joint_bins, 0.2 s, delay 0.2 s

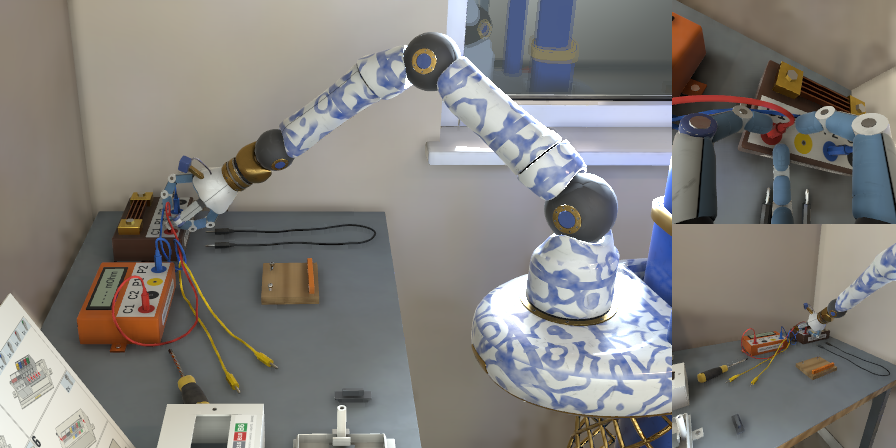R joints 51 50 21 84 -60 -5 126, 681 -398 77, 76 -27 -58, -34 -94 0, 29, tips 0 -21 133, 18 11 133, -24 10 134. Torso joints 455. Base. Camera 757 1198 833, -22 -87 -44, -97 24 1

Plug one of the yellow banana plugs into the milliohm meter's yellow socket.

92 101 94 161 176 120 124 55 128 128 128 128 128 128 132 128 127 128 128 128 128
